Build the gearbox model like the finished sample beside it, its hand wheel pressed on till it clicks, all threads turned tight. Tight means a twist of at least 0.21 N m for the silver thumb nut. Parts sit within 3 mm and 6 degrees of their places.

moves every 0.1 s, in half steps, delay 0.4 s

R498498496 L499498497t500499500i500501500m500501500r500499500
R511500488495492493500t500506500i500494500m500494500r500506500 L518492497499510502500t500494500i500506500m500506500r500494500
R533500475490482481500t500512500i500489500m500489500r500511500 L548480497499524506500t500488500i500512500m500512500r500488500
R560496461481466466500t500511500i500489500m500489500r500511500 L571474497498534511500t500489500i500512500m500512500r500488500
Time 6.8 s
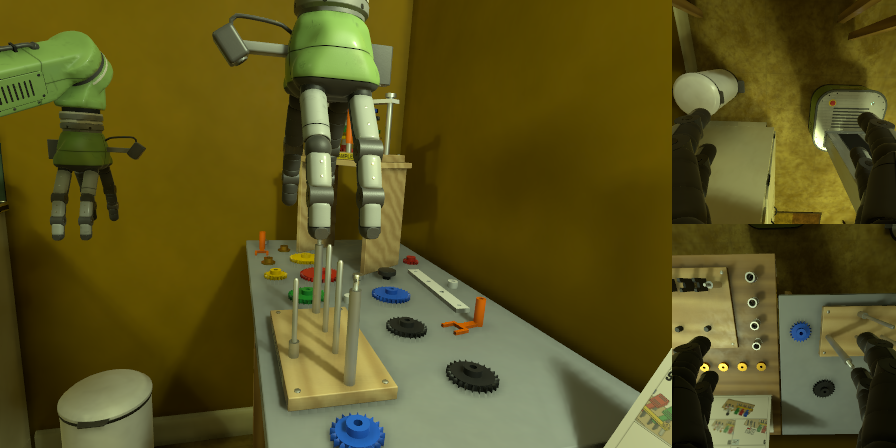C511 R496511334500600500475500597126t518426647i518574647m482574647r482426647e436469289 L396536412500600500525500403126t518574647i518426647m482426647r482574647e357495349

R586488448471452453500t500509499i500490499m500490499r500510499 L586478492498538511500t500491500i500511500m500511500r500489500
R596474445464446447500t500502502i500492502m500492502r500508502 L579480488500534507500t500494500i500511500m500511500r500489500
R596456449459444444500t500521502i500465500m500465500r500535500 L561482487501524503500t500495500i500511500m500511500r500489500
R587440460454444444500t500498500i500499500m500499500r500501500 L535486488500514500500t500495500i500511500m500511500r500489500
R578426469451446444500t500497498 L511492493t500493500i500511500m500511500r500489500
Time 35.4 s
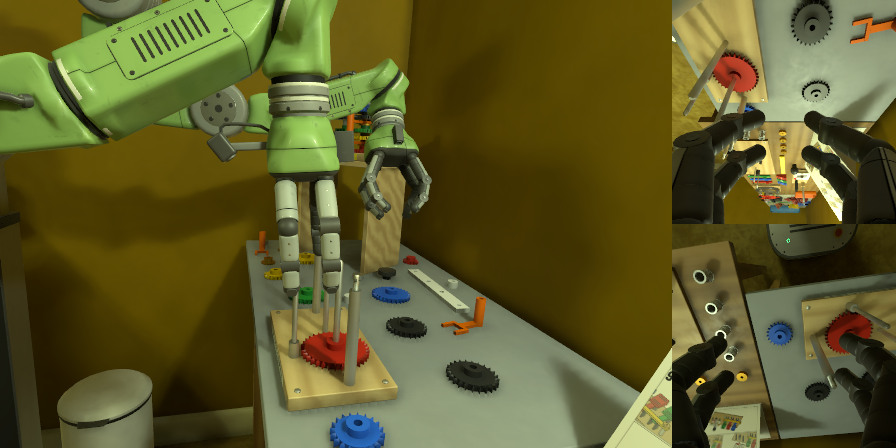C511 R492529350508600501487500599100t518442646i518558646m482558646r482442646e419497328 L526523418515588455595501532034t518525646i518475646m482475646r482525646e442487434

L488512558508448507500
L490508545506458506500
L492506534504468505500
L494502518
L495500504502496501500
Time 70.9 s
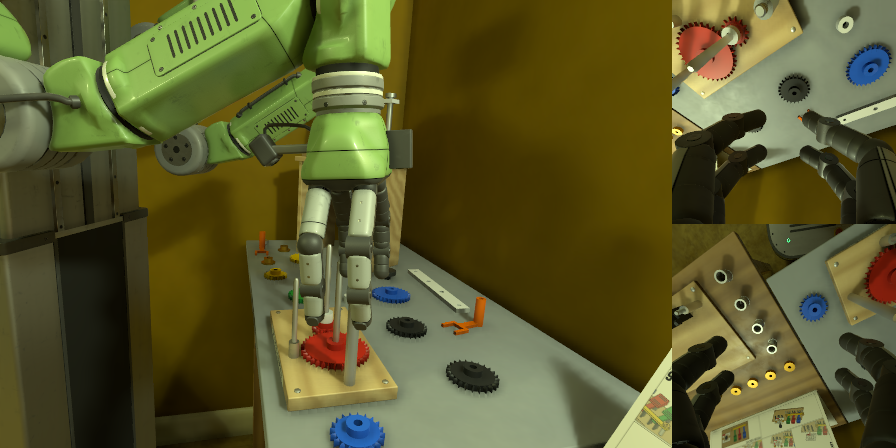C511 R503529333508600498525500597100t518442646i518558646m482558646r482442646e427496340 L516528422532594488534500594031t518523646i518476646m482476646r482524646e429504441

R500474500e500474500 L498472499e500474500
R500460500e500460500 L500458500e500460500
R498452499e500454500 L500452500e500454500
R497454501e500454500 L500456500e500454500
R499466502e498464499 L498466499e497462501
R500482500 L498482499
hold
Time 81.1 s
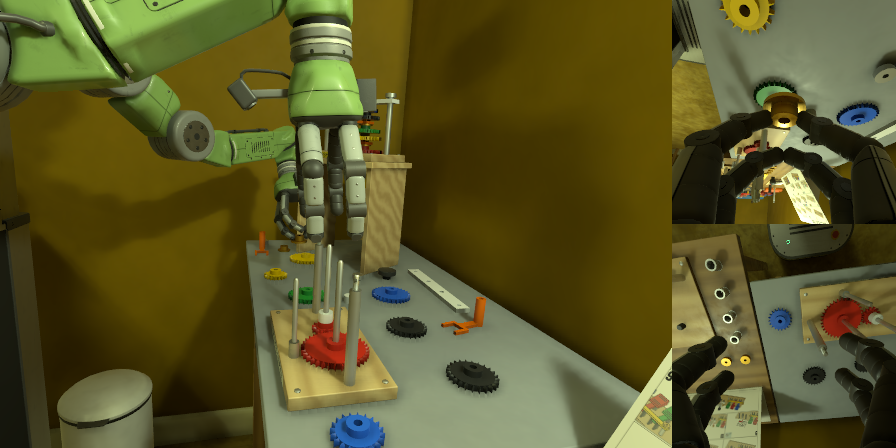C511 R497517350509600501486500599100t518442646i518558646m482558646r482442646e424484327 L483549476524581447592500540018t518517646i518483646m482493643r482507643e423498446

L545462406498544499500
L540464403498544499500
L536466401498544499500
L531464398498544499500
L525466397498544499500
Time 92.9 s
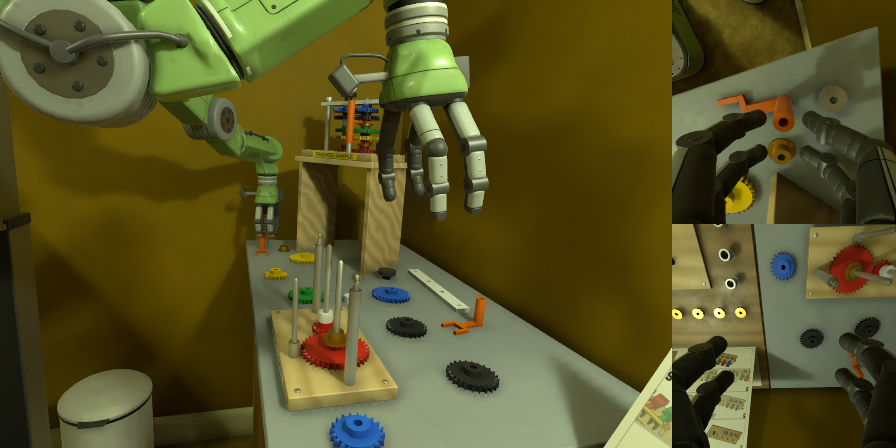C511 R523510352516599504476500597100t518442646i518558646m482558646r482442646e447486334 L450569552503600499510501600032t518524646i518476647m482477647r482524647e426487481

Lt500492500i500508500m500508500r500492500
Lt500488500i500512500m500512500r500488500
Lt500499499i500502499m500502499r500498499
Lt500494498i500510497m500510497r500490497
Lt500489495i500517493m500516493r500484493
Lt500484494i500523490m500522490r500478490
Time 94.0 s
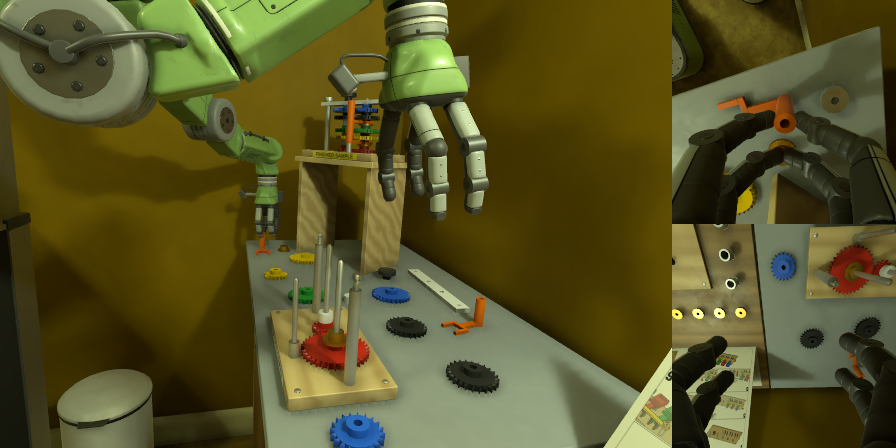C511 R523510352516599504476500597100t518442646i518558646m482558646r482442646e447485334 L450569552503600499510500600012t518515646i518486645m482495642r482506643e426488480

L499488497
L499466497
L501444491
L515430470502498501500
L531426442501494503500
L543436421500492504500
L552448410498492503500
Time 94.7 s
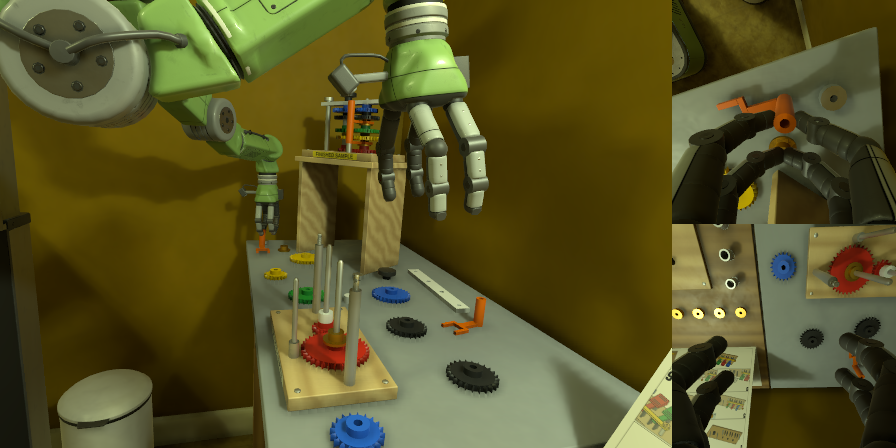C511 R523510353516599504476500597100t518442646i518558646m482558646r482442646e447486334 L450566552504600499510500600012t518514646i518486645m482495643r482506643e426487480

L555458405498492503500
L557462406498492503500
L555468405497492505500
L555472405497492505500
L556474403498492503500e509494457
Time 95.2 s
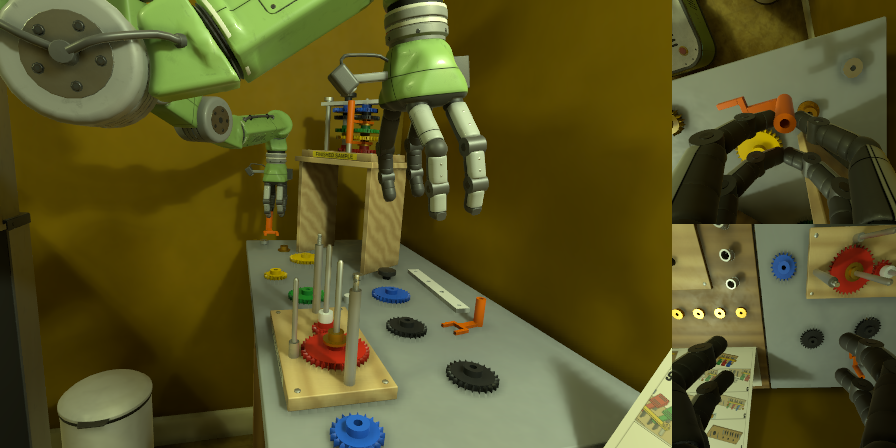C511 R523510352516599504476500597100t518442646i518558646m482558646r482442646e447485334 L459549537501600501505499600012t518514646i518486645m482495643r482506643e427488465

L557474401498490503500e509492461
L556476403498490503500e509490464
L557476401498490503500
L555478400498490503500
L552478401498488503500
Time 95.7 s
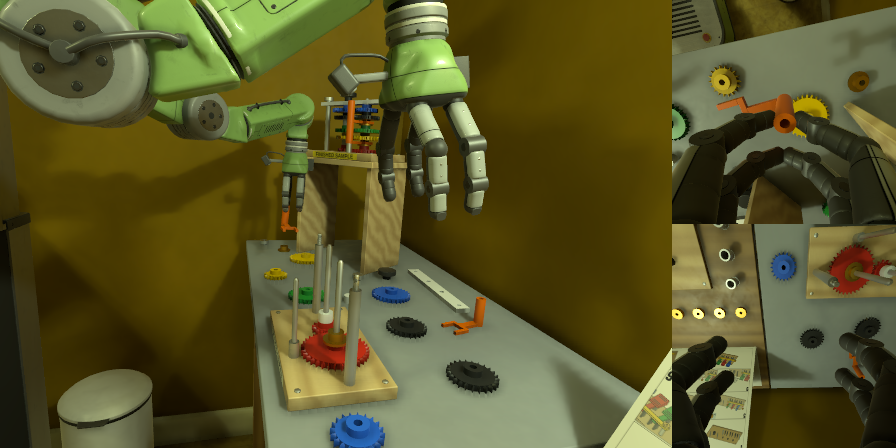C511 R523510352516599504476500597100t518442646i518558646m482558646r482442646e447485334 L474540512497600501497499600012t518514646i518486645m482495643r482506643e428487451

L551478400496486502500
L549478399496484502500
L544478396498482503500
L539478396497478501500e515484478
L536478394497476501500e513494477
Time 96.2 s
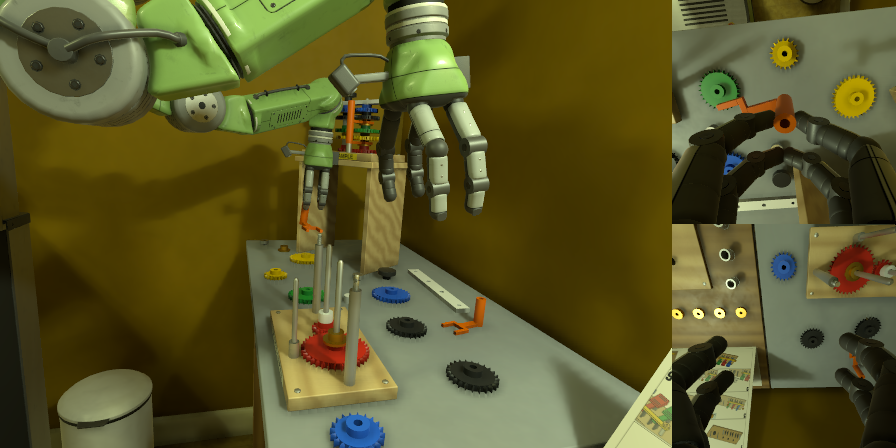C511 R523510352516599504476500597100t518442646i518558646m482558646r482442646e447485334 L489534486494600501488498599012t518514646i518486645m482495643r482506643e430483441

L530478395497472501500e513494477
L524478394498468499500e509494477
L515480393498464499500e502498476
L503480391498458499500e493500475
L494480390499452497500e484502475
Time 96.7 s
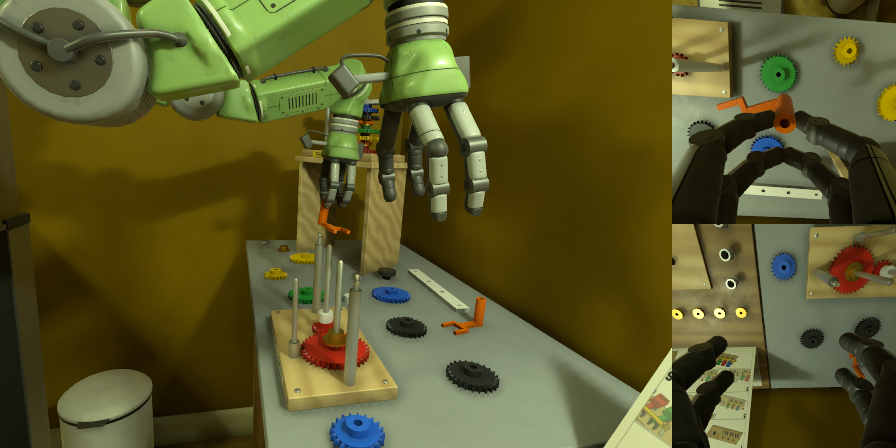C511 R523510352516599504476500597100t518442646i518558646m482558646r482442646e447485334 L501528459492600499470499595012t518514646i518486645m482495643r482506643e434478435

L480482394502446497500e475504476
L468484396503440495500e466508478
L456486396503434495500e461512480
L452490396505432496500
L451496400505434499500
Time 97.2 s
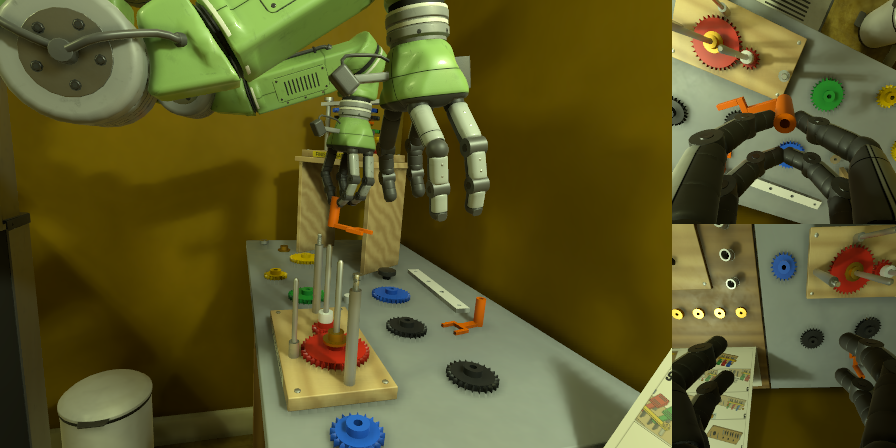C511 R523510352516599504476500597100t518442646i518558646m482558646r482442646e447485334 L504522430494600497438499579012t518514646i518486645m482495643r482506643e432478428

L454502407505440499500
L462510422503450499500
L469518441503462499500
L482522464502476501500
L489520482500490500500
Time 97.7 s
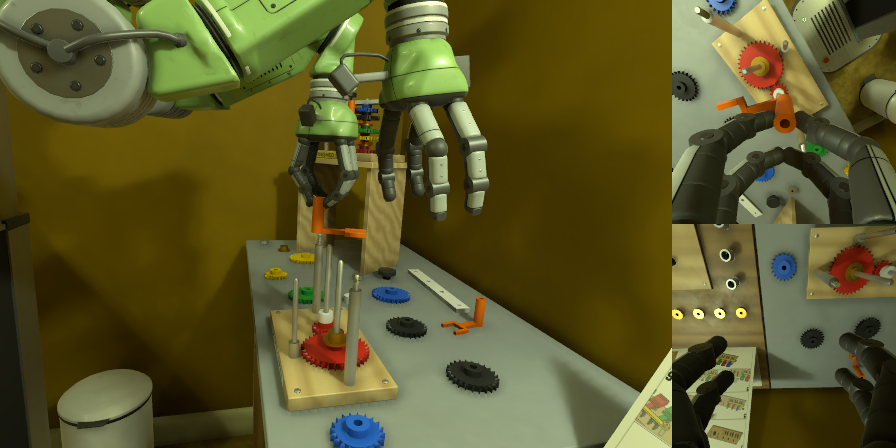C511 R523510352516599504476500597100t518442646i518558646m482558646r482442646e447485334 L492520400500600501403500526012t518514646i518486645m482495643r482506643e422478422

L494512494498496499500
hold
hold
hold
hold
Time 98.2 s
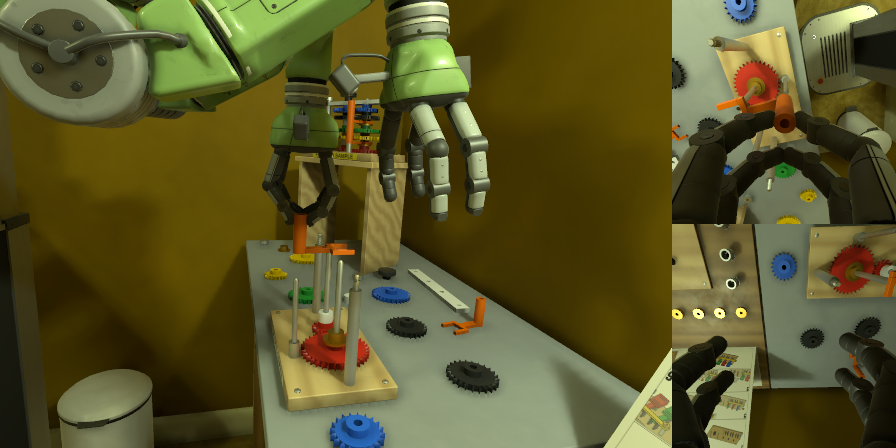C511 R523510352516599504476500597100t518442646i518558646m482558646r482442646e447485334 L487524389500600504400500501012t518514646i518486645m482495643r482506643e420480421

hold
L499500502
L496500502
hold
hold
hold
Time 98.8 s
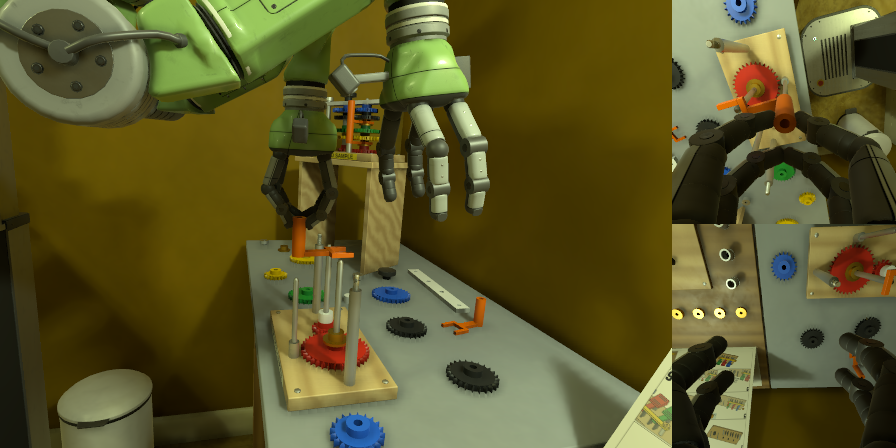C511 R523510352516599504476500597100t518442646i518558646m482558646r482442646e447485334 L487524389500600503400500501012t518514646i518486645m482495643r482506643e420480421

L500512500500508500500
L500526500500514500500
L499534502500510500500
L497532501
L497518501
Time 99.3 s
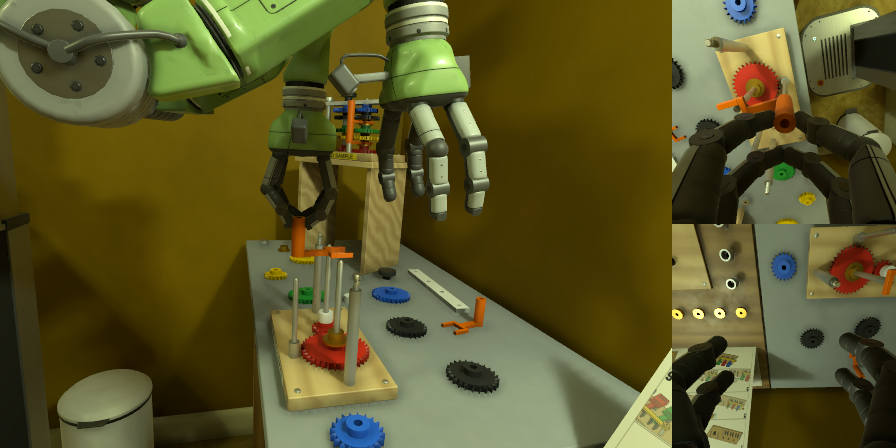C511 R523510352516599504476500597100t518442646i518558646m482558646r482442646e447485334 L487526389500600503400500503012t518514646i518486645m482495643r482506643e420480421

hold
Re500498500 L497500501e503516499
hold
hold
hold
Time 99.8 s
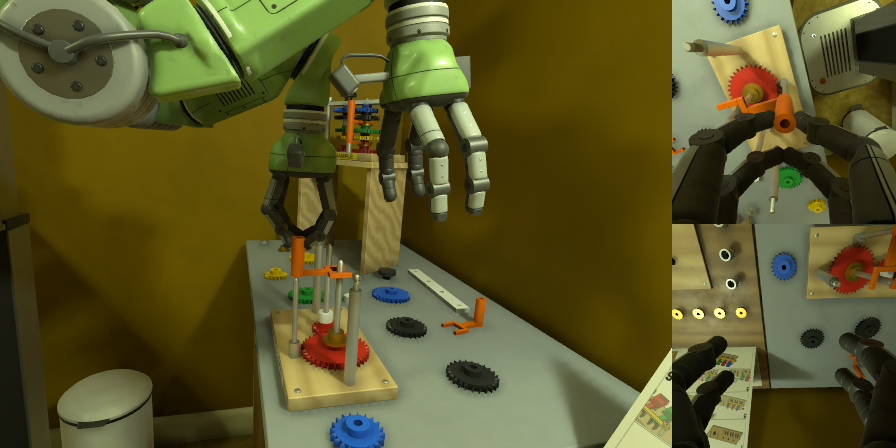C511 R523510352516599504476500597100t518442646i518558646m482558646r482442646e447485334 L487532389500600503400500508012t518514646i518486645m482495643r482506643e420484421

hold
L497502501
L497504501
L498506499
L498508499
L497510501
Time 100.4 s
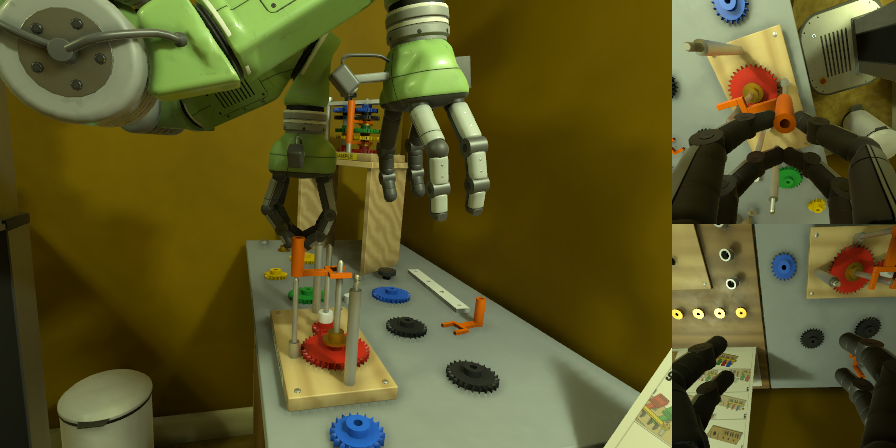C511 R523510352516599504476500597100t518442646i518558646m482558646r482442646e447485334 L487532389500600503400500508012t518514646i518486645m482495643r482506643e420486421

L497510501
L497508501
hold
hold
hold
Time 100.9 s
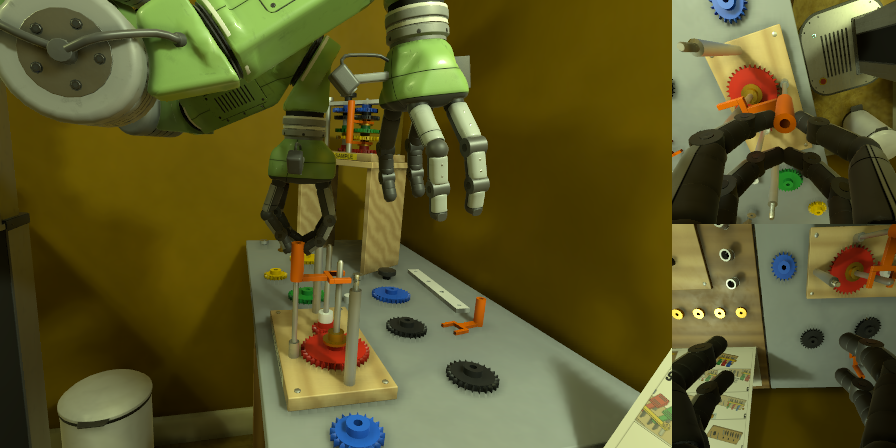C511 R523510352516599504476500597100t518442646i518558646m482558646r482442646e447485334 L487534389500600503400500508012t518514646i518486645m482495643r482506643e420487421

L498520499
L498544499t500484493i500520492
L497560501
L497564501
L499560502
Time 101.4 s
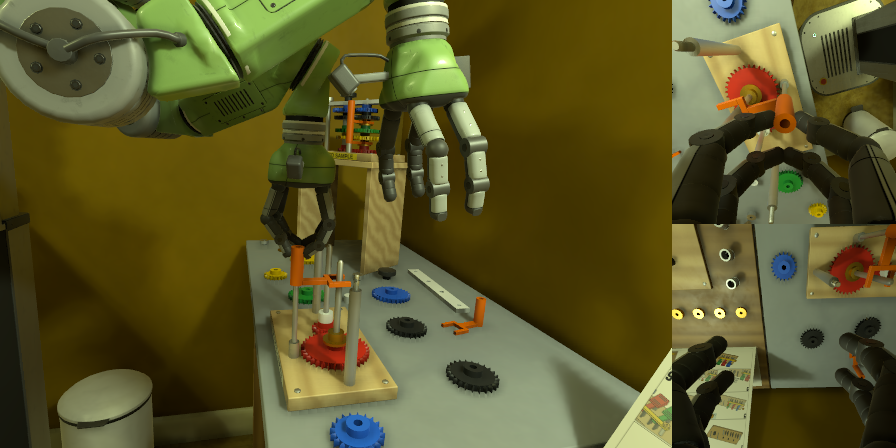C511 R523510352516599504476500597100t518442646i518558646m482558646r482442646e447485334 L487536389500600503400500508012t518514646i518486645m482495643r482506643e420488421

L499552502
L499536502
L497526501
L497520501
L499516502
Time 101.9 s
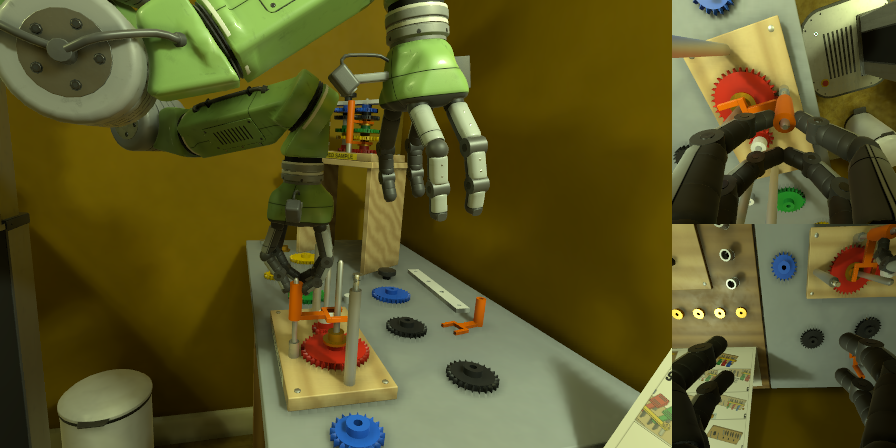C511 R523510352516599504476500597100t518442646i518558646m482558646r482442646e447485334 L487552389500600503400499508012t518514646i518486646m482495643r482506643e419495422

L499508502t500485493i500521490
hold
hold
hold
Lt500488495i500516493m500510495r500490495
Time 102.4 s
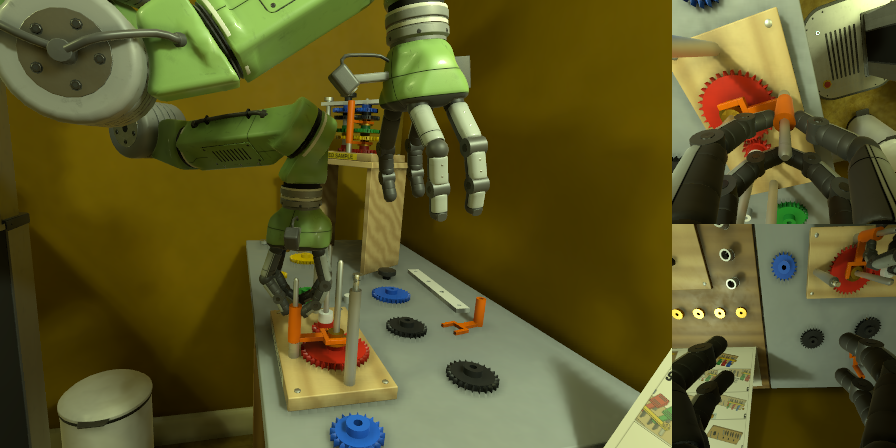C511 R523510352516599504476500597100t518442646i518558646m482558646r482442646e447485334 L487558389500600503400500508012t518514646i518486646m482495643r482506643e418496422

L497498501t500496499i500505499m500503499r500497499
Lt500501500i500499500m500499500r500501500
L497492501t500501500i500499500m500499500r500501500
L499470502t500502500i500499500m500498500r500502500
L500440500t500502500i500498500m500498500r500502500
L497416501t500505500i500495500m500493501r500507501
L499400506500504500500m500490502r500510502
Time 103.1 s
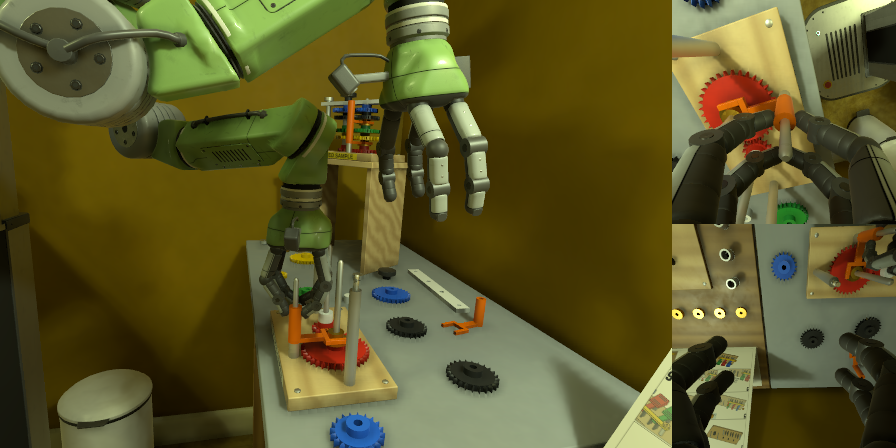C511 R523510352516599504476500597100t518442646i518558646m482558646r482442646e447485334 L487558389500600503400500508015t519516646i518485646m482493643r482507643e418496422

L509402528499514502500m500490502r500510502
L519416550499526502500i500498500m500492502r500507502
L529442574499538502500r500505501
L535464592499546502500m500497501r500503501
Re500498500 L537484600497550501500e525512510
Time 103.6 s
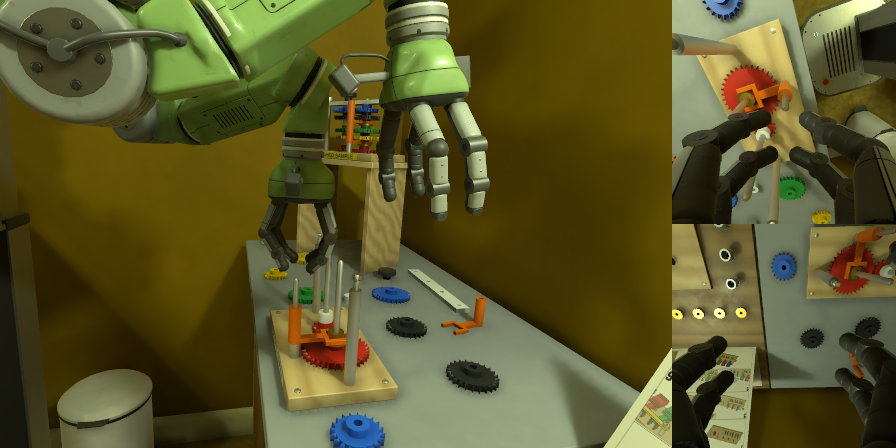C511 R523510352516599504476500597100t518442646i518558646m482558646r482442646e447485334 L488538390501600503401501510025t519521646i518480647m482486645r482515645e419490422

L537498600497552501500
L535508599499552502500e531502514
L535514596499550502500e534494517
L535520596499550502500e537500519
L532524597500550500500
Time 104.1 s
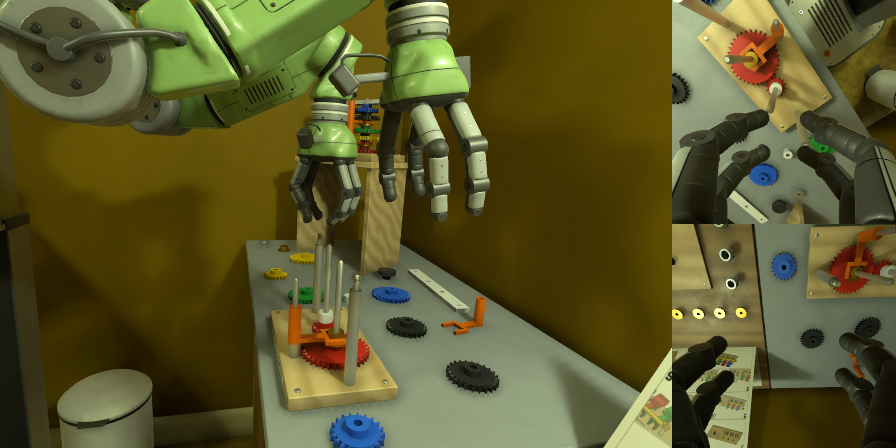C511 R523510352516599504476500597100t518442646i518558646m482558646r482442646e447485334 L497527413500600500412500547027t519521646i518479647m482479646r482521646e423486424

L527524597500546500500
L523526596501542498500
L516526597503540499500
L506526598504536498500
L500526597503530495500
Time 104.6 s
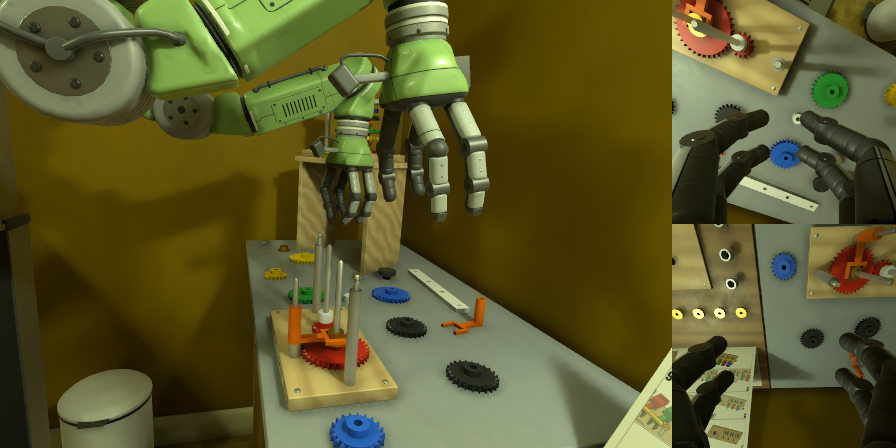C511 R523510352516599504476500597100t518442646i518558646m482558646r482442646e446485334 L506532439498600498443500582027t519521646i518479647m482479646r482521646e432487429

L494528598503526495500
L485530598504520493500
L476530597503514490500
L468530595503508490500
L459530594504502489500
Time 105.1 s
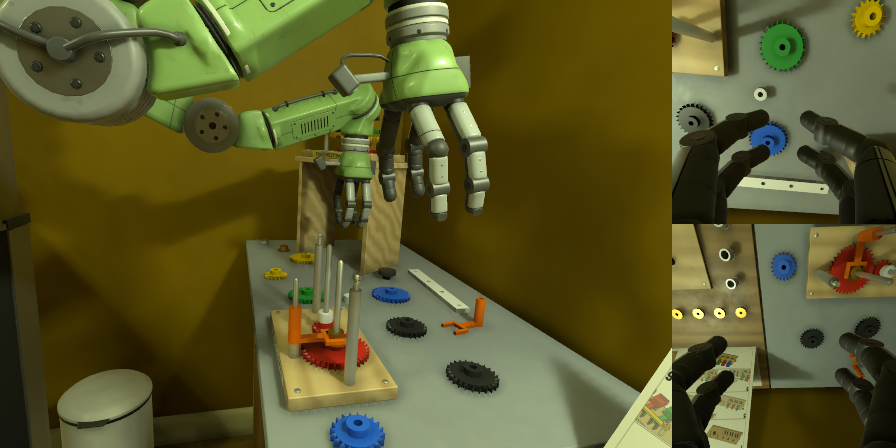C511 R523510352516599504476500597100t518442646i518558646m482558646r482442646e446485334 L509539466499600499473501596027t519521646i518479647m482479646r482521646e439493437

L451530592505496487500
L445532588505490487500
L443532587505488487500
L442532584506488485500
R498500499 L446532582506486485500
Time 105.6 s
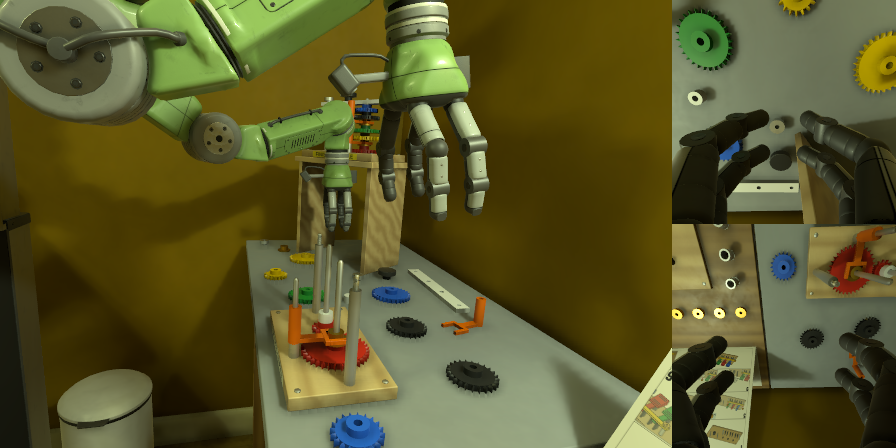C511 R523510352516599504476500597100t518442646i518558646m482558646r482442646e446485334 L501547492507600500483501598027t519521646i518479647m482479646r482521646e437498446

L449530577505486487500
L457528563503490490500
L467526550504492493500
L477520535504492493500
L487514523
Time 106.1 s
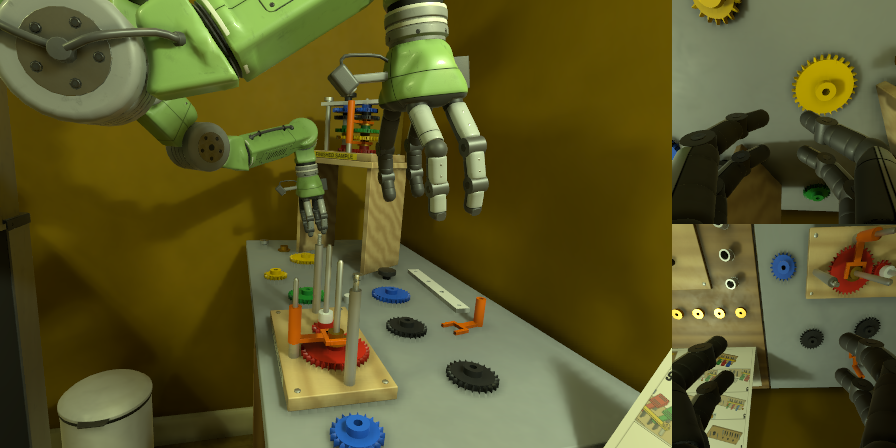C511 R523510352516599504476500597100t518442646i518558646m482558646r482442646e446485334 L487556516519598505472500596027t519521646i518479647m482479646r482521646e429502451

L493508508
hold
L499498497
hold
hold
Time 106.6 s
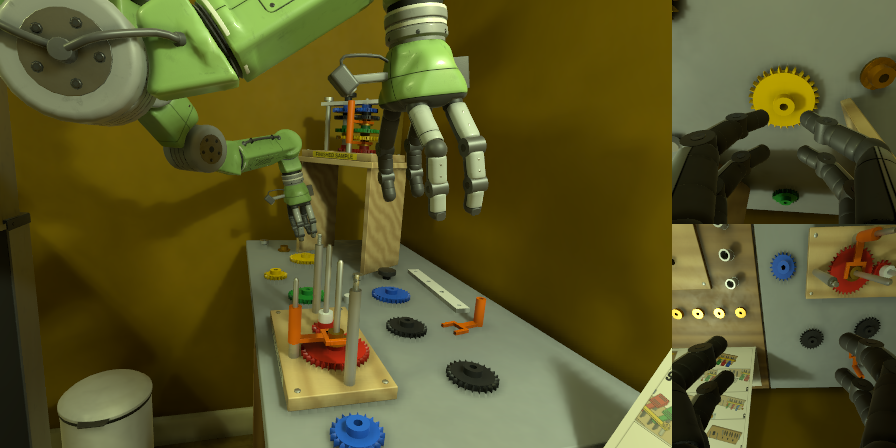C511 R523510353516599504476500597100t518442646i518558646m482558646r482442646e446485334 L481562527524597508467501594027t519521646i518479647m482479646r482521646e426503455

hold
L499498497
L500498496
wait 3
L512520503t500506500i500494500m500494500r500506500e508486507
L524542507m500493500
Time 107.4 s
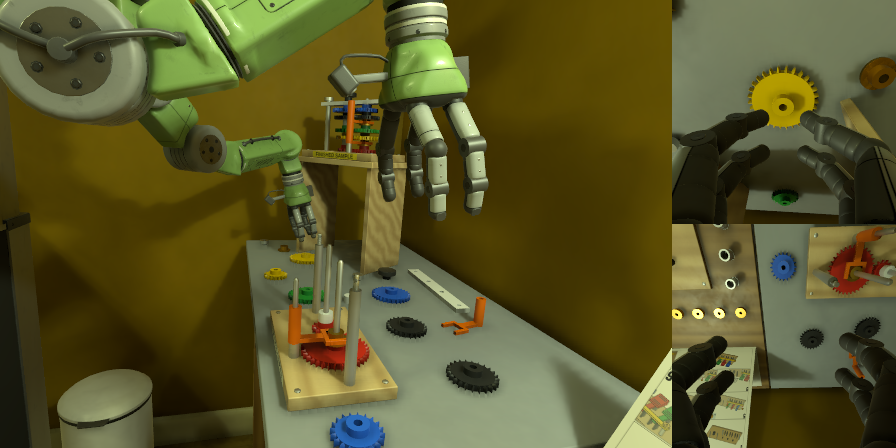C511 R523510353516599504476500597100t518442646i518558646m482558646r482442646e446485334 L481562527524597508467500594027t519521646i518479647m482479646r482521646e426504455

L524548507
L516546505
L508534502m500499500r500501500
L501522498
L498508496
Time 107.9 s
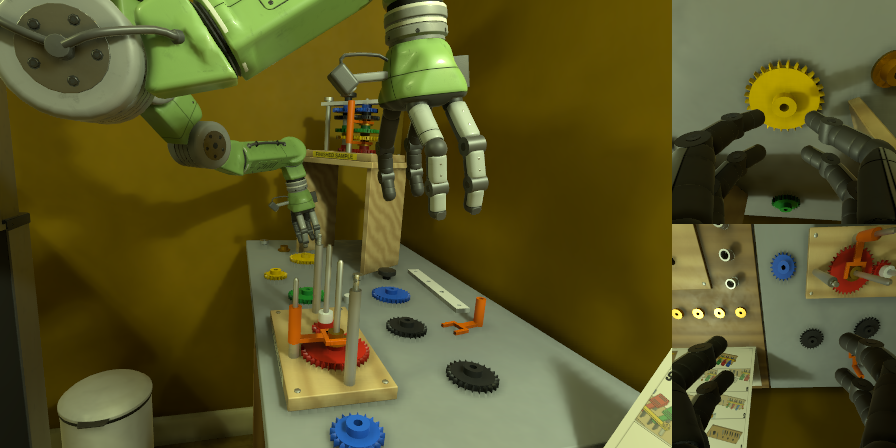C511 R523510352517599504476500597100t518442646i518558646m482558646r482442646e446485334 L484568528524597508467500594037t519527646i518474647m482474646r482526646e428502457

hold
hold
hold
hold
hold
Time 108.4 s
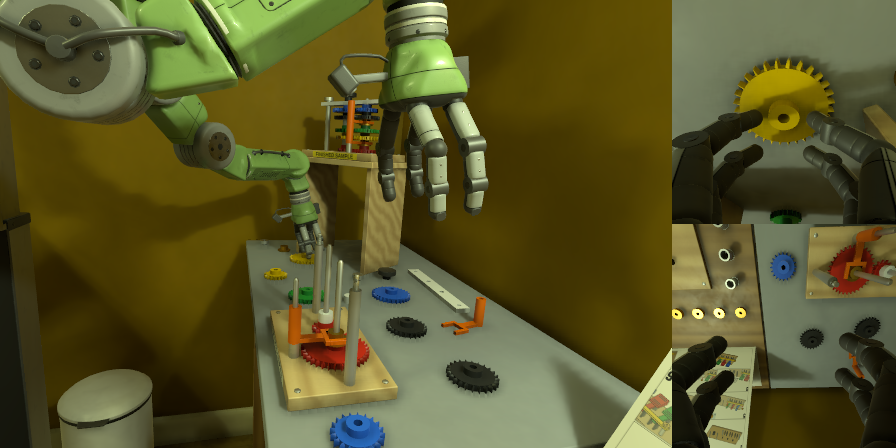C511 R523510352517599504476500597100t518442646i518558646m482558646r482442646e446485334 L486575528524597508467500594038t519527646i518473646m482472646r482527646e430502459

Lt500495500i500505500m500505500r500495500
L498500499501498498500t500489500i500511500m500511500r500489500
Lt500488500i500512500m500512500r500488500
Lt500497499i500505499m500505499r500495499
Lt500493497i500511496m500510496r500489496
L499502497t500488495i500519492m500515493r500484493
Lt500489496i500516494m500512495r500488495
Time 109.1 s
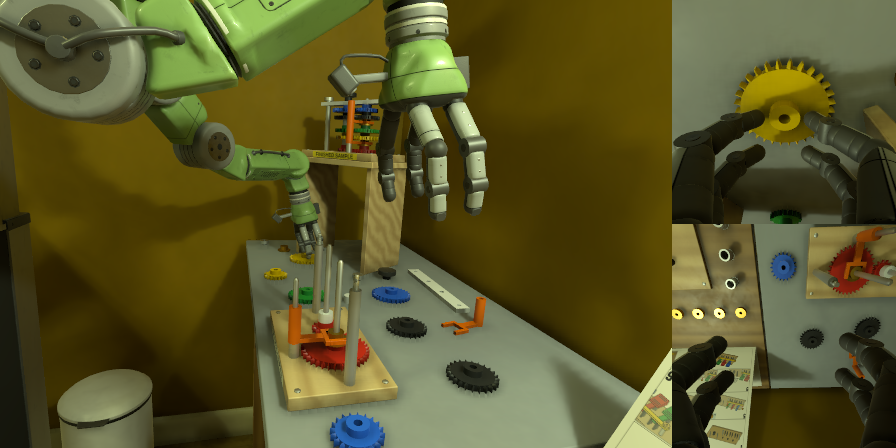C511 R523510352516599504476500597100t518442646i518558646m482558646r482442646e446485334 L486575528525597509466500594026t519520647i518479646m482479647r482521647e430502458

Lt500491497i500513496m500505499r500496499
Lt500490496i500515494m500503499r500498499
Lt500488496i500517494m500505498r500496498
L498496499t500488495i500518493m500506497r500495497
L499490497500502500500t500486495i500520493m500507497r500493497
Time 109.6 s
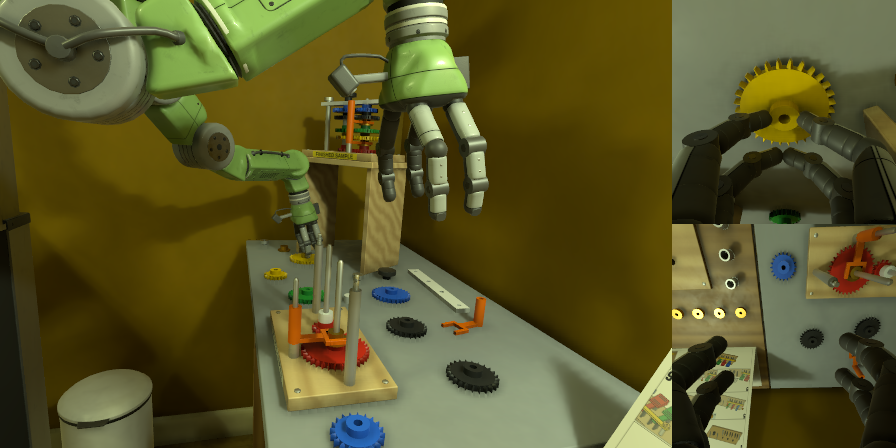C511 R523510352516599504476500597100t518442646i518558646m482558646r482442646e446485334 L486575528525597509466500594021t519518646i518482646m482493642r482506642e430502458

L504470489t500488496i500517494m500504499r500496499
L510452475501502503500t500492498i500511497m500498501r500502501
L520440449500502504500t500493498i500510497r500503501
L531438423497504505500t500491497i500512496m500500501r500500501
L536442410496506507500t500490496i500514495m500503499r500497499
L537446408498506508500t500488496i500516494m500505498r500495498
L539448405497504510500t500487495i500518493m500506497r500493497
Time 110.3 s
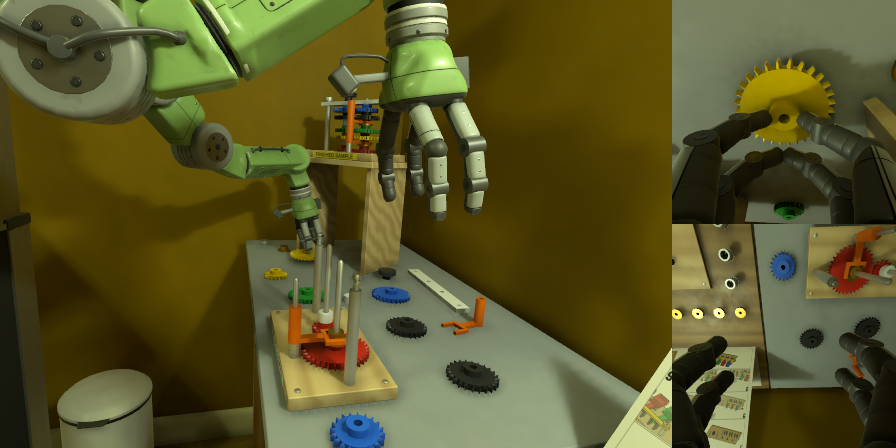C511 R523510353516599504476500597100t518442646i518558646m482558646r482442646e446485334 L487568525523597509467499595021t519518646i518481646m482493642r482507642e429502454

L539450405495504509500t500486495i500520492m500507497r500492497
L539452405495506509500r500493497
L539454405496506507500
L538452402496506507500i500521492
L536454401496506507500e521484480
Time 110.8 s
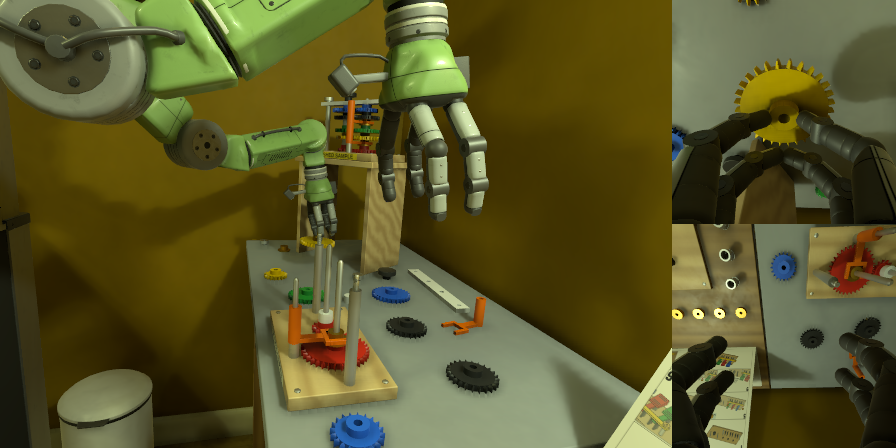C511 R523510352516599504476500597100t518442646i518558646m482558646r482442646e446485334 L497554500517598506471499596021t519518646i518481646m482493642r482506642e430500444

L535456400498506508500e519484479
L533458399497506505500e521484480
L527458398497506505500
L523460396498506503500
L519462391497506501500
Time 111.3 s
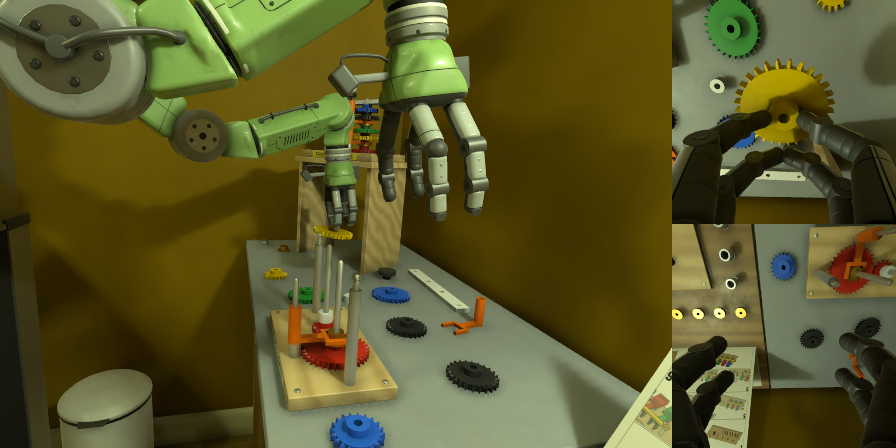C511 R523510352516599504476500597100t518442646i518558646m482558646r482442646e446485334 L507542474510599503476499597020t519518646i518482646m482494642r482506642e434496438

L512466391498506499500
L508470389499506497500
L501472390498506496500
L493476388499506495500
L486482388501506491500
